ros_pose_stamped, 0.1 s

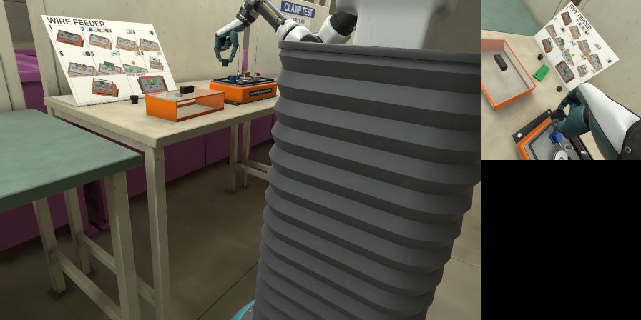R 586 -261 1011, 0 0 -100, 87 48 0, 11, tips 15 29 124, 15 65 125, 7 45 63, -10 43 56, -22 42 51. Base. Camera -158 619 1089, 55 -74 -38, -79 -61 6
pose: {position: {x: 0.5856, y: -0.2610, z: 1.0112}, orientation: {x: 0.508, y: 0.861, z: -0.002, w: 0.000}}
gripper: {position: 0.0107}
thumb: {thumb_x: 0.0151, thumb_y: 0.0291, thumb_z: 0.1240}
index: {index_x: 0.0151, index_y: 0.0650, index_z: 0.1253}
middle: {middle_x: 0.0065, middle_y: 0.0446, middle_z: 0.0632}
ring: {ring_x: -0.0100, ring_y: 0.0429, ring_z: 0.0559}
little: {little_x: -0.0218, little_y: 0.0417, little_z: 0.0507}
base: {forward: 0.0000, left: 0.0000, turn_left: 0.000}

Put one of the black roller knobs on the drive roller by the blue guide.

pose: {position: {x: 0.5821, y: -0.2843, z: 1.0124}, orientation: {x: 0.435, y: 0.900, z: -0.001, w: -0.001}}
gripper: {position: 0.0000}
thumb: {thumb_x: 0.0163, thumb_y: 0.0446, thumb_z: 0.1195}
index: {index_x: 0.0172, index_y: 0.0498, index_z: 0.1207}
middle: {middle_x: 0.0065, middle_y: 0.0441, middle_z: 0.0636}
ring: {ring_x: -0.0101, ring_y: 0.0433, ring_z: 0.0558}
little: {little_x: -0.0213, little_y: 0.0413, little_z: 0.0510}
base: {forward: -0.0001, left: 0.0000, turn_left: 0.000}
